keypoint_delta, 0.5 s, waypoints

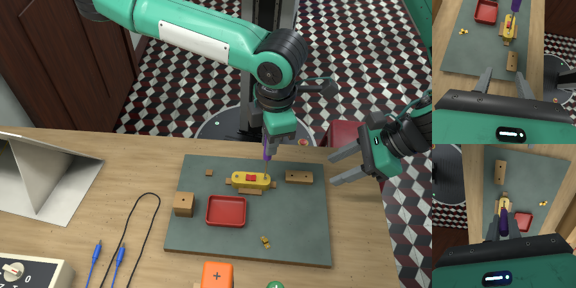R 83 537 444, 0 100 0, 20 0 -98, 16. L 224 598 425, -66 75 8, 12 0 99, 48. Camera 700, -3 77 64, 100 4 0

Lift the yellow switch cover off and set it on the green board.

R501502500525499477477499525 L500500500
